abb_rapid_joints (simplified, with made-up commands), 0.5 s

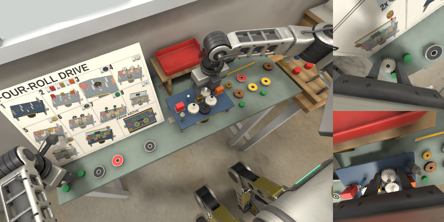R joints 97 15 -89 82 -84 94 -107, 468 -22 75, 0 0 -100, -10 -99 0, 47. L joints 93 67 -96 61 92 -88 -61, 467 544 18, 0 0 -100, -81 -59 0, 38. Torso joints 323. Camera 211 267 624, 42 -20 -89, -51 -86 -4
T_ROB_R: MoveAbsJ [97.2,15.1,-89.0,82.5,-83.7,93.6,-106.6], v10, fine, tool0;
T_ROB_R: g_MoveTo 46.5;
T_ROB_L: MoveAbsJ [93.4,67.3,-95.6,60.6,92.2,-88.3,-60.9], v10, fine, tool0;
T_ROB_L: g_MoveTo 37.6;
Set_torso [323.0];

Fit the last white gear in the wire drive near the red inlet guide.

T_ROB_R: MoveAbsJ [101.9,18.4,-85.7,84.1,-79.6,99.0,-106.6], v150, fine, tool0;
T_ROB_L: MoveAbsJ [97.2,67.8,-92.5,74.4,91.2,-94.5,-41.2], v200, fine, tool0;
T_ROB_L: g_MoveTo 27.7;
